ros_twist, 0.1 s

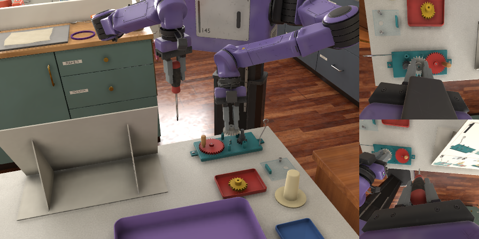R 457 -30 269, 0 -1 -100, 80 -60 1, 30. L 393 126 93, 34 17 -92, 43 -90 -1, 18. Base. Camera 1338 429 730, -76 -39 -52, -43 90 -6

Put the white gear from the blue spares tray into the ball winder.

right_twist: {linear: {x: 0.000, y: 0.000, z: 0.000}, angular: {x: 0.00, y: 0.00, z: 0.00}}
right_gripper: {position: 0.020}
left_twist: {linear: {x: -0.004, y: 0.001, z: -0.049}, angular: {x: 0.00, y: 0.00, z: 0.00}}
left_gripper: {position: 0.000}
cmd_vel: {linear: {x: 0.000, y: 0.000}, angular: {z: 0.00}}
